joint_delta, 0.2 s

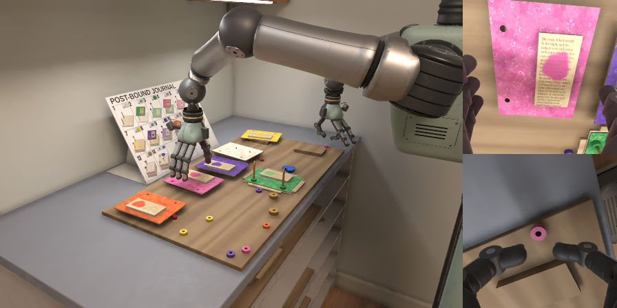R joints 118 76 -131 120 -75 -1 -28, 398 -409 909, 0 1 -100, -94 35 0, 23, tips 0 -21 129, 23 102 129, 0 20 130, -23 102 129. L joints 106 13 -127 68 -63 26 -127, 651 148 936, 1 0 -100, -5 -100 0, 123, tips 0 71 145, 23 -69 147, 0 -69 147, -23 -69 147. Torso joints 749. Base. Camera 49 948 1373, 47 -80 -37, -86 -51 1

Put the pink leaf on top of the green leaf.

R499499500500501500501499t500500500i500500500m500500500r500500500 L500500499499500501499499t500500500i500500500m500500500r500500500 B500500500
